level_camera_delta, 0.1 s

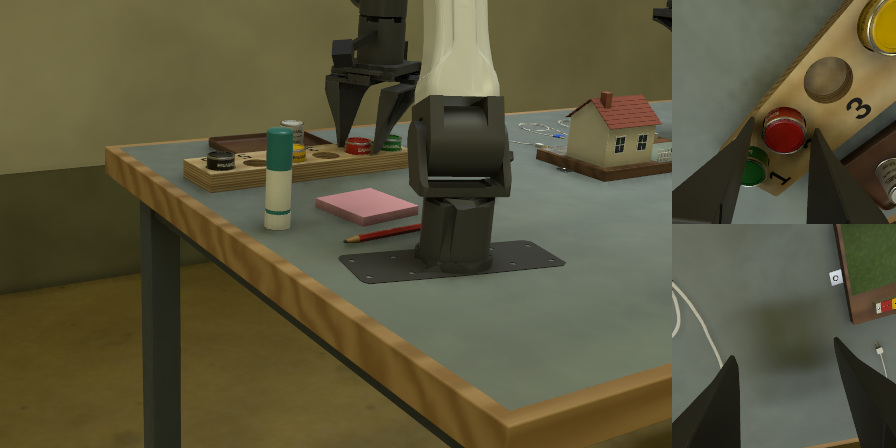R 559 168 1305, 2 100 -3, -91 0 -42, 75. L 40 251 1090, 0 100 0, -88 0 48, 46. Camera 285, 2 31 95, 100 -5 0

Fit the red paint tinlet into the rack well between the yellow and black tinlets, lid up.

L500501500500500500482
